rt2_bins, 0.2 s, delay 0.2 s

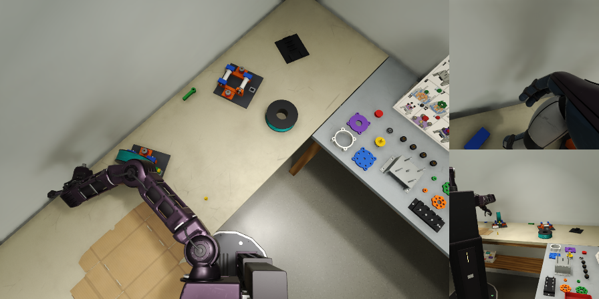R 585 -424 105, 29 3 -96, 0 -100 -3, 51, tips 12 8 104, 20 71 106, 5 71 105, -8 34 55, -18 33 50. Base. Camera 1 -184 1305, 1 -29 -96, -100 -1 -1

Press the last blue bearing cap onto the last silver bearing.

0 138 136 120 125 123 116 93 128 128 128 128 128 128 128 128 128 128 128 128 128 128 128 128 128 128
